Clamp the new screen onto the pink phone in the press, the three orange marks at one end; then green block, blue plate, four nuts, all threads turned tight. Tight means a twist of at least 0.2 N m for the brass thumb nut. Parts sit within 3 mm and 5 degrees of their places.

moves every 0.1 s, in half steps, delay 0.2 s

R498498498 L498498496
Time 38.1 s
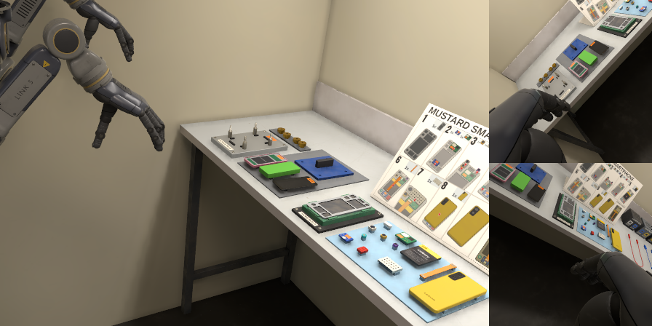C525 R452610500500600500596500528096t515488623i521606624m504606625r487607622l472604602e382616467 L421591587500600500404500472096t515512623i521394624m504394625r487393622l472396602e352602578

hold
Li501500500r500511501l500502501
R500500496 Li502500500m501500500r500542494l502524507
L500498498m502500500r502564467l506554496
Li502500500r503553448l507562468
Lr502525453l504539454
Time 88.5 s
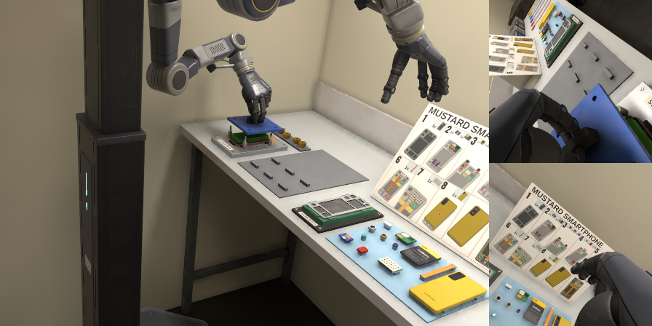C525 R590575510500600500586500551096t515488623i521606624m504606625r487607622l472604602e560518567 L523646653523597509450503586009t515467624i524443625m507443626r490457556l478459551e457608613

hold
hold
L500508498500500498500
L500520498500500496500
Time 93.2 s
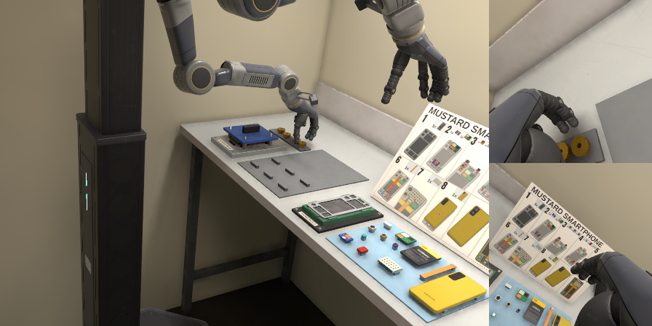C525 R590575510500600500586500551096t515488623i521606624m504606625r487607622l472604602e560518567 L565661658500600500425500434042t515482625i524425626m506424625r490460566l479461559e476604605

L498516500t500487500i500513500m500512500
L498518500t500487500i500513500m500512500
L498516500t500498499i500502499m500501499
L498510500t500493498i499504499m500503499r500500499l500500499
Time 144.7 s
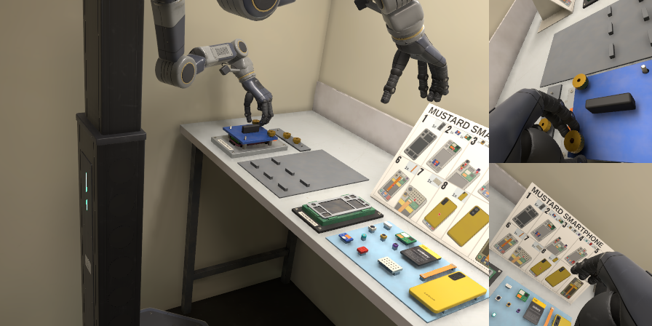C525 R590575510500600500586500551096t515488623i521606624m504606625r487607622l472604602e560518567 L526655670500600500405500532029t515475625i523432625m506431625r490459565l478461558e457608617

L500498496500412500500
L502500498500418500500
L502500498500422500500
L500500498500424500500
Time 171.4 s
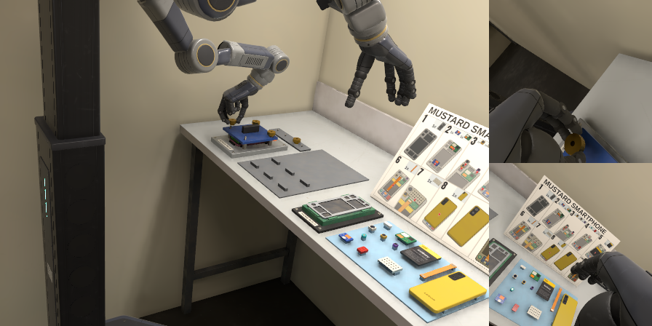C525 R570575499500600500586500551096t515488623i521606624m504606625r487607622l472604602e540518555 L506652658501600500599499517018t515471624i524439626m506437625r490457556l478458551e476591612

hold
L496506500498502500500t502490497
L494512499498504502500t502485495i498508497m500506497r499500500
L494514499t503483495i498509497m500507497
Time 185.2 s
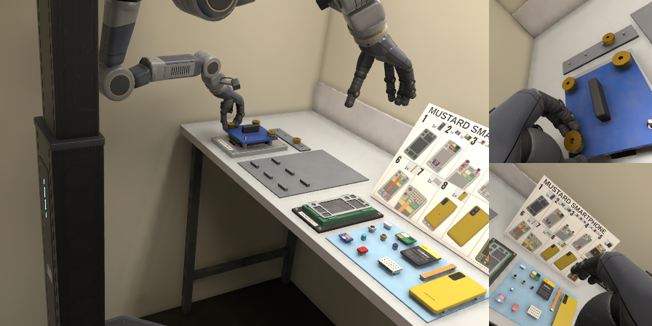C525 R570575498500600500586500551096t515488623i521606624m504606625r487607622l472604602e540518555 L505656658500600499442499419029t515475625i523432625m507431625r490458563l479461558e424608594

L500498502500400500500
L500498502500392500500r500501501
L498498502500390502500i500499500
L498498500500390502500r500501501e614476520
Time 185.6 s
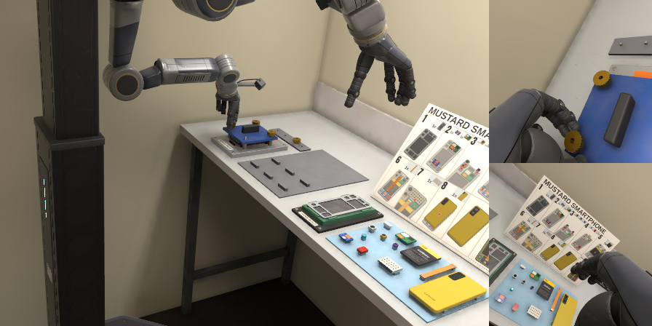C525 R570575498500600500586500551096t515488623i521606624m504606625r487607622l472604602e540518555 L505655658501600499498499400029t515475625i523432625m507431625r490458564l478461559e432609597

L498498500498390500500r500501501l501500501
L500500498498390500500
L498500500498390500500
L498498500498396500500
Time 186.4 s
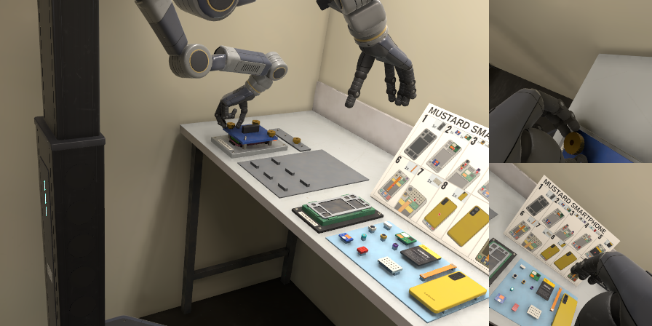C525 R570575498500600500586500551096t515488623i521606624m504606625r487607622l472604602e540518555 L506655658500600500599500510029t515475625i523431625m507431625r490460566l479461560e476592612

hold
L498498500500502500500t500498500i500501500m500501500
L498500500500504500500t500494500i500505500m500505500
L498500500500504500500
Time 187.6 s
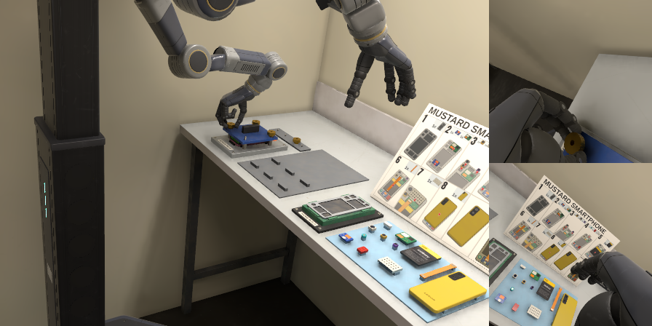C525 R570575498500600500586500551096t515488623i521606624m504606625r487607622l472604602e540518555 L506655658501600500599499489018t516470624i524437626m506437625r490460565l479461559e471596608

L496498498502608500500i498511496
L496500500500608500500i498512496r500500497
L496500500500608500500t501476491r500499497l500500498
L496500500500608498500
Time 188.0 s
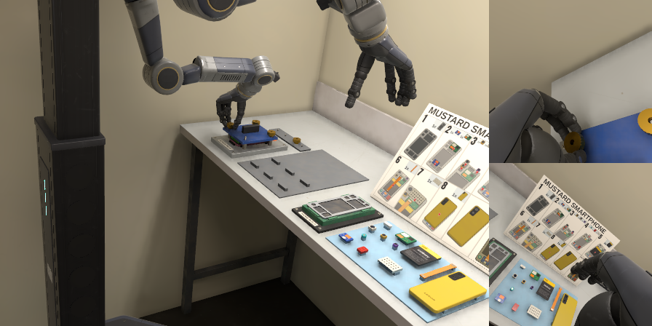C525 R570575498500600500586500551096t515488623i521606624m504606625r487607622l472604602e540518555 L506655658500600500556500417017t516469624i524437625m506437625r490460561l479460555e447607601

L496500500500604498500r500499497l500500498
L496500500502600498500
L498500500502592498500
L498500500500580500500t500476492r499499499l500499499
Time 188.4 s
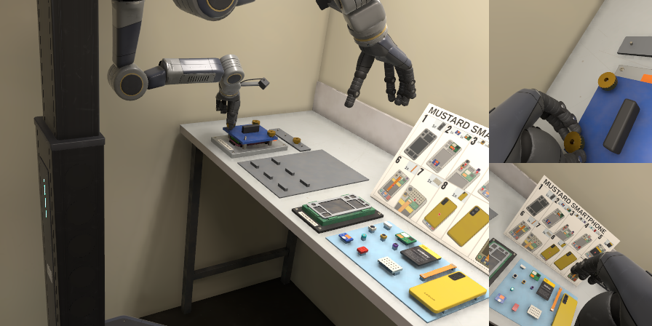C525 R570575498500600500586500551096t515488623i521606624m504606625r487607622l472604602e540518555 L505655658500600499488499401017t516469624i524437625m506437625r490459558l479460553e431608597

L498500500500574500500
L496500500500574498500
L496500500500576498500t501476491r500498499l500499499
L498500500500578500500
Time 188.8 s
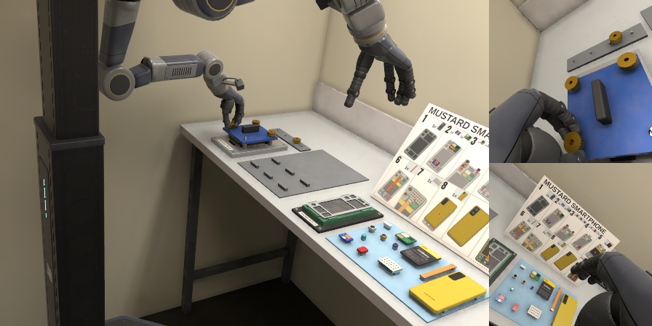C525 R570575498500600500586500551096t515488623i521606624m504606625r487607622l472604602e540518555 L505655658500600499431499428017t515469624i524437625m506437625r490459557l478459552e424608593

L498500500500582500500
L498500500500588498500
L498500500500596498500
L500500500502604500500
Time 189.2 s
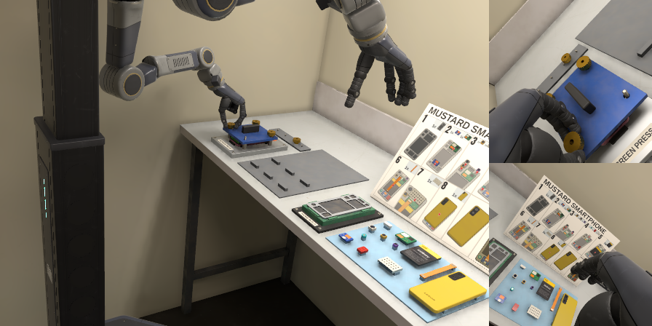C525 R570575498500600500586500551096t515488623i521606624m504606625r487607622l472604602e540518555 L505655658500600499402499479017t515469624i524437625m506437625r490457556l478458551e431608596

L500500500502610500500
L500498500500610500500
L500498500500610500500
L498500498502610500500
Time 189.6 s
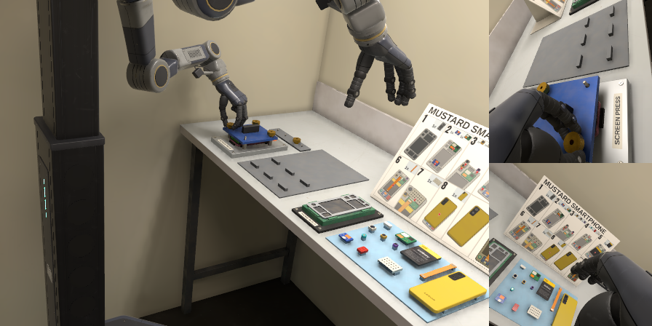C525 R570575498500600500586500551096t515488623i521606624m504606625r487607622l472604602e540518555 L505656658500600500415500553017t515469624i524437625m506437625r490457556l478458551e447605610

L498498498502610500500
L498498498500610500500
L498498498500600500500
L498498498502588500500
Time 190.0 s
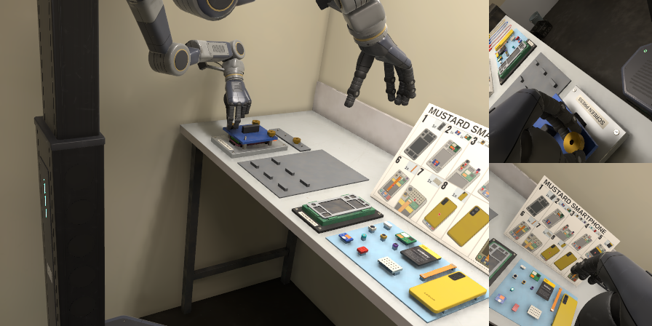C525 R570575499500600500586500551096t515488623i521606624m504606625r487607622l472604602e540518555 L505656658501600500493500600017t515469624i524437625m506437625r490457556l478458551e461594630

L498498498502560500500
L498498498500526500500
hold
hold
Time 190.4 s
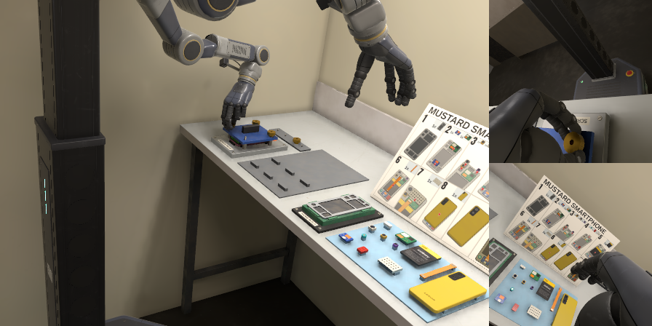C525 R570575498500600500586500551096t515488623i521606624m504606625r487607622l472604602e540518555 L506656658500600500547500588017t515469624i524437625m506437625r490457556l478458551e466589633

L498498498500490500500t501483494i499509497m500508497
L498498498500476500500t500495499i500503499m500502499
L498498498500448500500t500501500i500499500m500499500
L498498498500422500500t501502500i499497500m500498500
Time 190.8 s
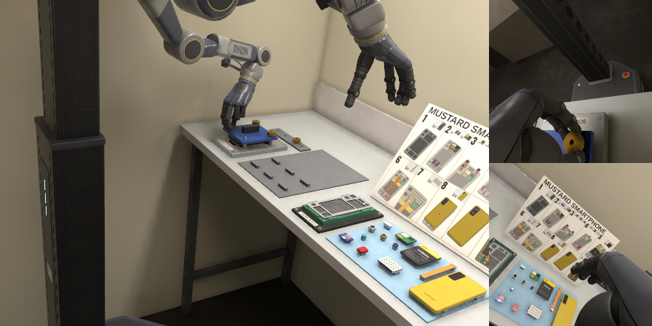C525 R570575498500600500586500551096t515488623i521606624m504606625r487607622l472604602e540518555 L506656658500600500545500589017t514469624i524437625m506437625r490457556l478458551e466589633

L498500498500404500500t501503500i499496500m500497500e469536463
L496500500500396500500t501505500i500496500m500496500
L496498498500392500500t501504500i500496500r500501502l500500503
L498498498500392500500t501502500i500498500m500499500r500502506l500501504
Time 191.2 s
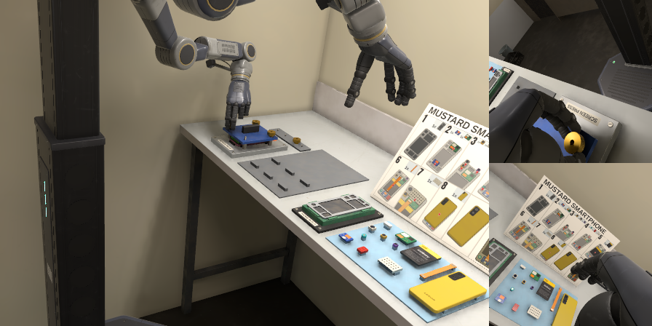C525 R570575498500600500586500551096t515488623i521606624m504606625r487607622l472604602e540518555 L506656658500600500492500600023t514472625i524434625m506434625r490457556l478458551e460595628

L498500496500392500500r500502504l501502506
L502500498500390500500r500502506l501502503
L502500498500390500500r500501505l500501502
L500500498500394500500l500500502
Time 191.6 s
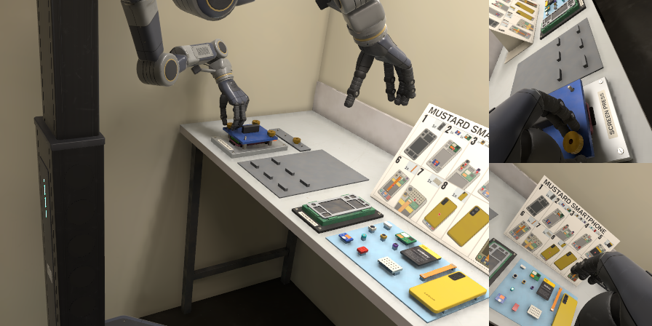C525 R569575498500600500586500551096t515488623i521606624m504606625r487607622l472604602e540518555 L505655658500600500415500553029t515475625i524431625m506432625r490459561l478460556e446606608

L500500496500404500500
L500500496500414500500r500500501
L500500498500420500500r500500501l501500501
L502500498500424500500
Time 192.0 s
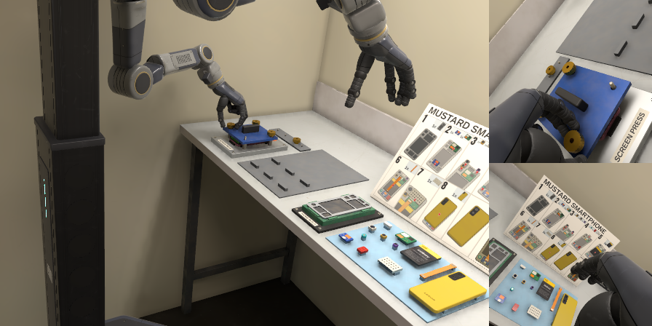C525 R570575498500600500586500551096t515488623i521606624m504606625r487607622l472604602e540518555 L505656658500600499401500486029t515475625i524431625m506432625r490460565l478460558e433608597

L502500496500424500500
L502498498500424500500l500501501
L500498498500424500500
L500498500500422500500
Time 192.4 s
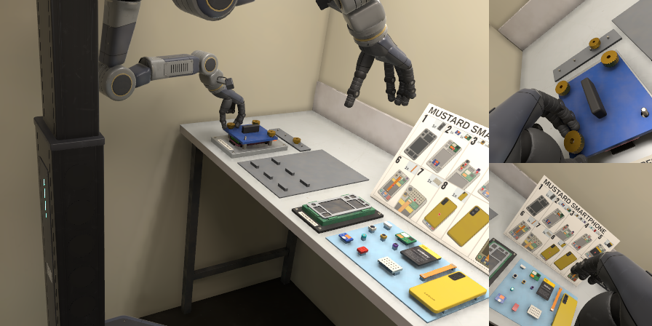C525 R570575498500600500586500551096t515488623i521606624m504606625r487607622l472604602e540518555 L505656658500600499426500433029t515475625i524431625m506432625r490460566l479460559e424608593

L498500500500412500500
L500498502500398500500
L500498502500392500500
L500498500500390502500
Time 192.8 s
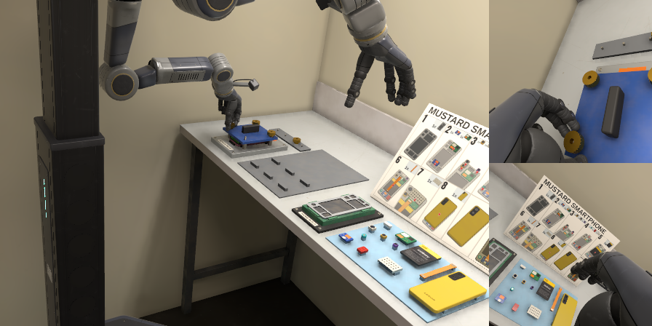C525 R570575498500600500586500551096t515488623i521606624m504606625r487607622l472604602e540518555 L505656657500600499477499403029t515475625i524431625m506432625r490460566l478461559e428608596

L498498500500390502500
L498498500500390500500
L498500500498390500500
L496500500498390500500
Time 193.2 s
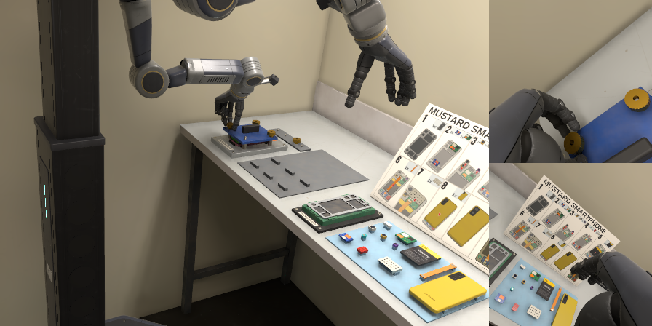C525 R570575498500600500586500551096t515488623i521606624m504606625r487607622l472604602e540518555 L506655658501600500557500418029t515475625i524431625m506432625r490460566l478461559e449606601

L498498500498396500500
L498498500498404500500
L498498500500432500500
L496498500500472500500
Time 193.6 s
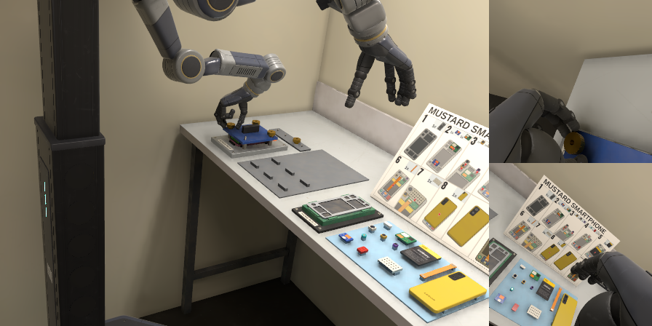C525 R570575498500600500586500551096t515488623i521606624m504606625r487607622l472604602e540518555 L506656658500600500599500486029t515475625i524431625m506432625r490460566l478461559e470596608

L496498498
hold
hold
hold
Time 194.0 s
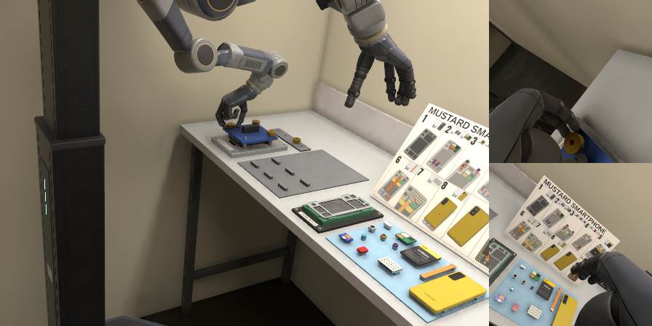C525 R570575498500600500586500551096t515488623i521606624m504606625r487607622l472604602e540518555 L506655658500600500599500516029t515475625i524431625m506432625r490460566l478461559e476591612

L498500500500502500500t500494500i500505500m500505500
L498500502500504500500t500488500i500512500m500511500
L496500500500506500500t500493500i500507500m500506500
L496498498500510500500t501491497i499503499m500504498r500500499l501500499
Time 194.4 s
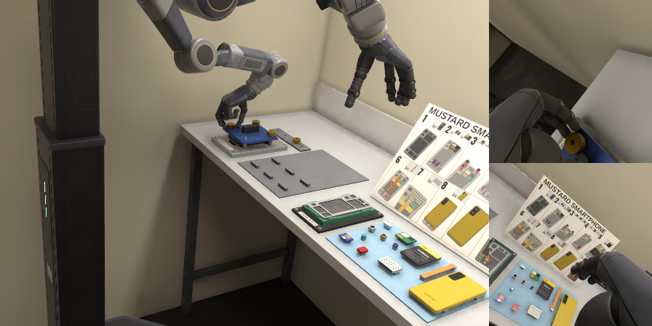C525 R570575498500600500586500551096t515488623i521606624m504606625r487607622l472604602e540518555 L506656658500600500599500516027t515474625i524432625m506433625r490460566l478461559e476591612

L498500498500520500500t502479492i498506497m500508495r500500497l501500498
L498500500500532500500t503468486i498512495m499513493l501500497
L496498500500550500500i498513495r500500497
L496498500502570500500t502472489m499514494r500500497l501500497
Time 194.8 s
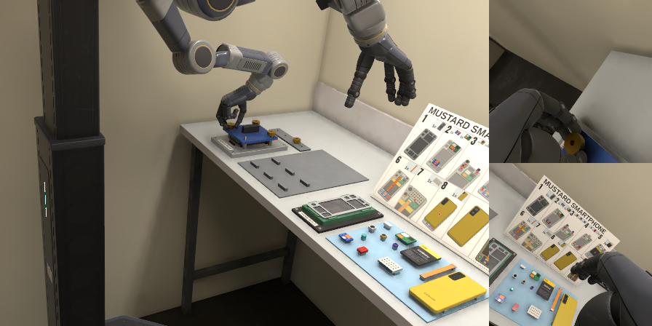C525 R570575498500600500586500551096t515488623i521606624m504606625r487607622l472604602e540518555 L506656658500600499600500503018t516470624i523437625m506437625r490460564l479461558e473594610

L494498499502590500500t502469487i498515495m500515494r500500497
L494498499500602498500t502468486i498516494m500516493r500500497l500499498
L496498500500608500500t501471488i498514495m500513494r500500497l500500498
L496500500500610500500t501467485i498515494m500514493l500500498
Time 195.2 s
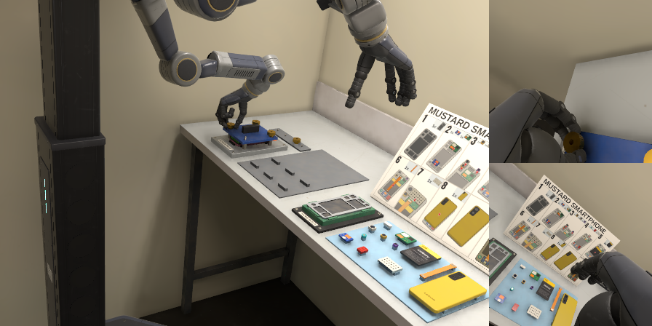C525 R570575498500600500586500551096t515488623i521606624m504606625r487607622l472604602e540518555 L506656658500600500590500456017t516469624i523437625m505438625r490460561l479461555e463600605

L496500500500610500500r500499497l500499498
L496498500500608500500
L496498500500604498500i497515495l500499499
L496500500500602498500
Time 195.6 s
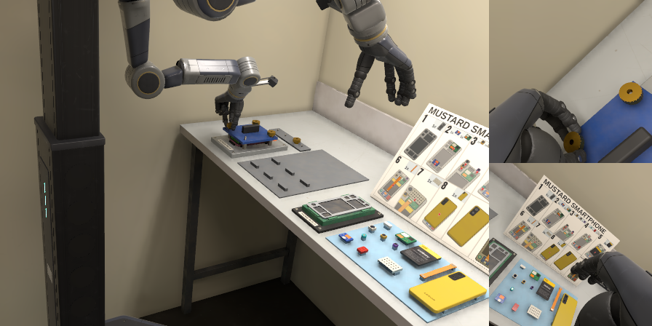C525 R570575498500600500586500551096t515488623i521606624m504606625r487607622l472604602e540518555 L506656658500600499518499402016t516469624i524437625m505438625r490460558l479460552e436608598

L496500500500592498500t502468486m500515493r499499499l500499499
L496500500500582498500
L496500500500576498500
L498500502500574498500t501469486m500516493r500498499
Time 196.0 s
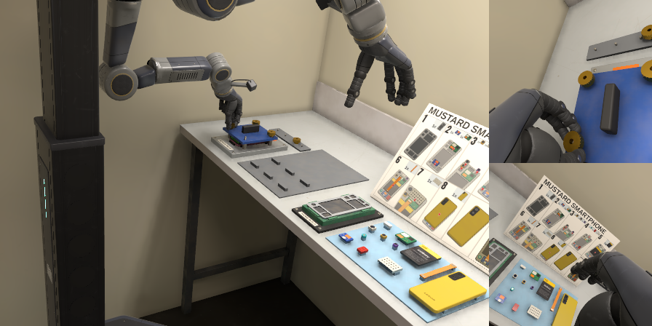C525 R570575498500600500586500551096t515488623i521606624m504606625r487607622l472604602e540518555 L505656658499600499448499415016t516468624i524436625m506437625r490459557l478459551e425608594

L498500502500574498500
L498498500500576498500
L498498500500584498500
L498498500502590498500
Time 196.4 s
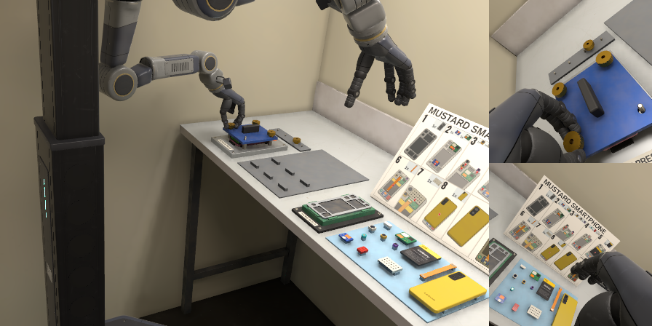C525 R570575498500600500586500551096t515488623i521606624m504606625r487607622l472604602e540518555 L505656658500600499413499450016t516468624i524437625m506437625r490457556l478458551e426608593

L498498500502596500500t501472489i498514495m499515494
L500498500500604500500t502470487i498515494m499515493e584484569
L500498500500608500500t502469486i498516494m499516492
L500498500500610500500
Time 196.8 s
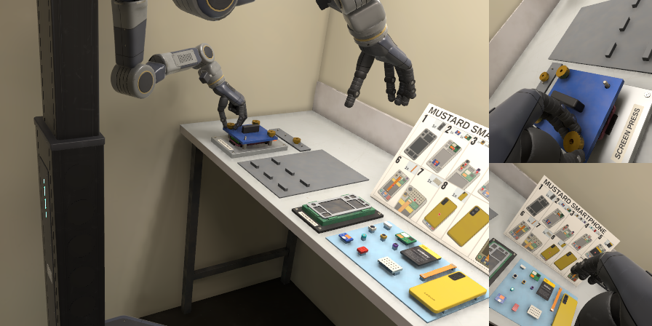C525 R570575498500600500586500551096t515488623i521606624m504606625r487607622l472604602e540518555 L505656658500600500403500525017t515468624i524437625m506437625r490457556l478458551e444607605

L500498500500610500500t502468486i497515495m500515493
L500498500502610500500
L502498498502610500500
L502498498502610500500
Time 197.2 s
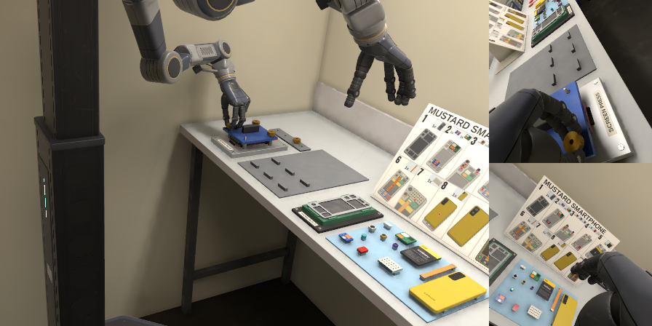C525 R570575499500600500586500551096t515488623i521606624m504606625r487607622l472604602e540518555 L505656658500600499444501583016t515469624i525438625m505438625r490457556l478458551e454601619

L500498496500602502500
L498500496502588502500
L498498496502560500500t496468486i497517493m500513494
L496498498500528500500
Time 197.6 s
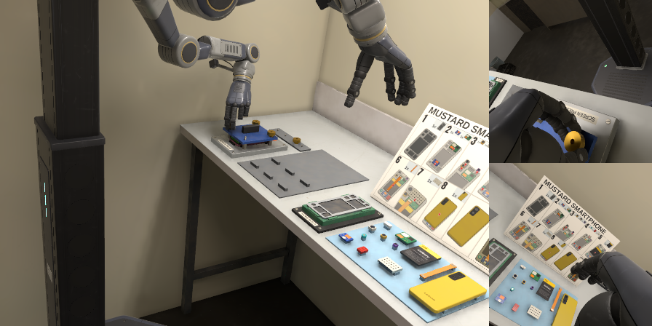C525 R570575499500600500586500551096t515488623i521606624m504606625r487607622l472604602e540518555 L506656658500600499529501596016t521468624i524436626m505439624r490457556l478458551e465590632

Lt491469486m501513494
hold
hold
Lt491469486i499515495
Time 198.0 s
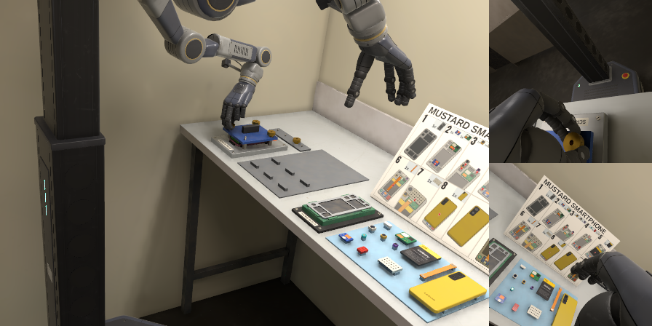C525 R570575498500600500586500551096t515488623i521606624m504606625r487607622l472604602e540518555 L506656658500600499548501588015t521468624i522438625m505438625r490457556l478458551e466589633

L500498498500498500500t493478492i499510497m500510496
L498498498500490500500t497493498i500503499m500503499
L498498500502480500500t500501500i499499500m500499500
L496498500502466500500t500502500i499498500m500498500
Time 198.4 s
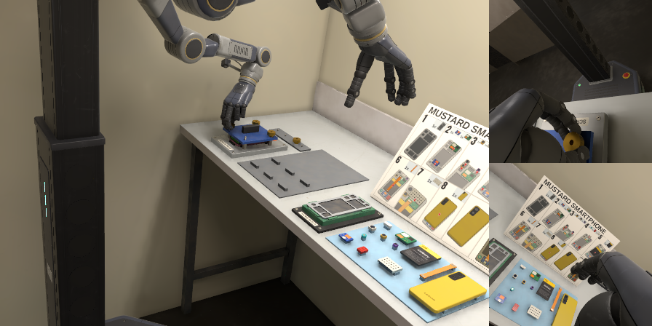C525 R570575498500600500586500551096t515488623i521606624m504606625r487607622l472604602e540518555 L506656658500600499546501589016t521468624i523437625m506437625r490457556l478458551e467589633

L496498500500448500500t500503500i499497500m500498500
L498498500500422500500t500504500i499496500m500497500
L498500498500408500500
L496500498500418500500
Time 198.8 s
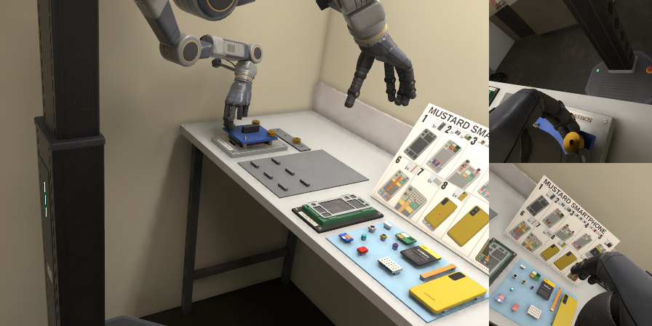C525 R570575498500600500586500551096t515488623i521606624m504606625r487607622l472604602e540518555 L506656658500600500514500599022t521471624i523434625m506434625r490457556l478458551e463592631

L496498498500442500500t499502500i501500500r500501502l500501501
L498498498500472500500t497502500i501501500r500503503l501503503
L498500498500492500500t496501500r500502506l501502505
hold
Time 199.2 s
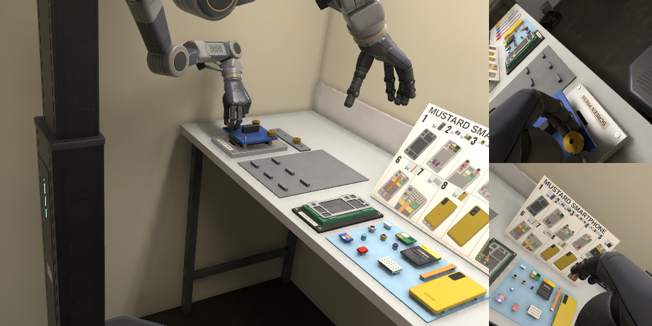C525 R570575498500600500586500551096t515488623i521606624m504606625r487607622l472604602e540518555 L505656658500600500461500592027t521474624i523432625m506432625r490458557l478459551e456599624

Lt497500500i501500500r500501503l500500503
Lt497495500i501504500m500505500r500500505l500500504
L500498496502502498500t498488500i501511500m500511500
L501498494502506498500t500492498i499503499m500504498r500500502
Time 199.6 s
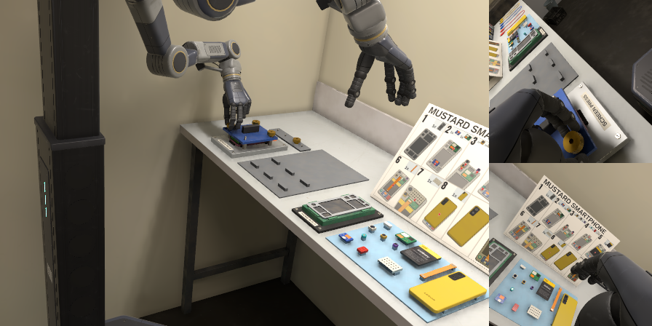C525 R570575499500600500586500551096t515488623i521606624m504606625r487607622l472604602e540518555 L505656658500600499460500591026t516474624i524433625m506433625r490460563l478461557e456599623

L500498498500508500500t502483494i498507497m500507496r500500498l501499498
L500498500500512500500t503471487i497510495m499511493r500500497
L500498498500520500500t501478492i499508497m500508496r500500497
L500496498500528500500i499509497r500500497l500500498
